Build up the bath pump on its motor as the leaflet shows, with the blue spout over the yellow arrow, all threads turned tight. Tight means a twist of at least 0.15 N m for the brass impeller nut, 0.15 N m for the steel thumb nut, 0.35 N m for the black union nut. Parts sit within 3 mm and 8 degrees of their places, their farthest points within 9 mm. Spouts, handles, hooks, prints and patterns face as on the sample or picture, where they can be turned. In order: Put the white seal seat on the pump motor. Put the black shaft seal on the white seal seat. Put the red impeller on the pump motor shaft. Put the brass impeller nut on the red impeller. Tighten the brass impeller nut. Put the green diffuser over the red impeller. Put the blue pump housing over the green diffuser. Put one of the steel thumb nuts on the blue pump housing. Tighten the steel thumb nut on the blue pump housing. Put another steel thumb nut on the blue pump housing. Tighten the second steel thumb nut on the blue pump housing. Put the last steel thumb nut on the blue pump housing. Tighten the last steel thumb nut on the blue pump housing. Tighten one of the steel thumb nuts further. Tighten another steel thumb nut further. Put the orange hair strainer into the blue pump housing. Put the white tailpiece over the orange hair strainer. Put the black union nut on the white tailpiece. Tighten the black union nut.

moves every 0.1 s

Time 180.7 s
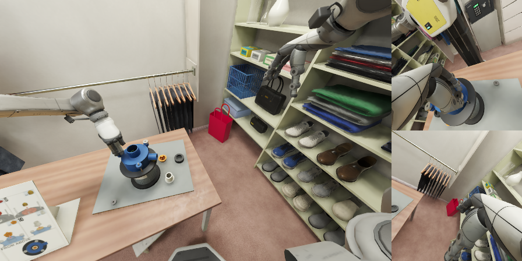C543 R567541350500600500486500599104t509490633i525612635m507613635r489613631e640534296 L414615342500600500426500568016t516466634i526435635m507433636r489453560e371528290

L500504499t498488496
Lt498488496
Lt498486496i499504499
Lt498484495i499505498m500509496
Lt499482494i499506498m500510496
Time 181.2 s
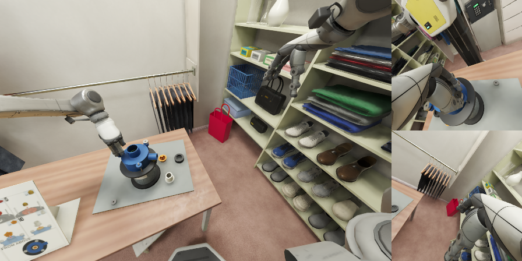C543 R567541350500600500486500599104t509490633i525612635m507613635r489613631e640534296 L414615342500600500426500568016t516466634i525435634m507433635r489453560e371529290

L500500499500502499500t499480494i499507498m499511496
L499500499501506499500t499478493i499507498
L500500499501518499500t499478492m499512495
L500500499501536499500t499480493
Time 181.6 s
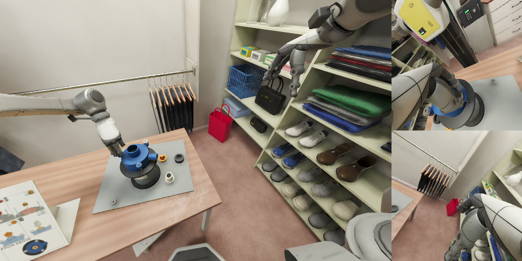C543 R567541350500600500486500599104t509490633i525612635m507613635r489613631e640534296 L414615342501600501439500579015t516465634i526435635m507433636r489453560e372529292

L501500500500550500500t498482494i499506498m500511495e529497529
L501500500500555501500t498484495i499505498m500510496
L501500499501556502500t498485495m500509496
L501500499501555501500t498486496i499504499
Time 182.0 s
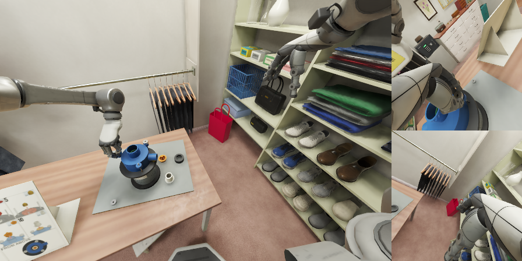C543 R567542350500600500486500599104t509490633i525612635m507613635r489613631e640534296 L414616342502600501511499599016t516466634i526436634m507433635r489453560e382527301

L501500499501555501500t498485496m499508497e522485513
L501500499500556501500t498482495i499505499m499509497
L501500498500556501500t498482494
L501500498501555501500t498484495
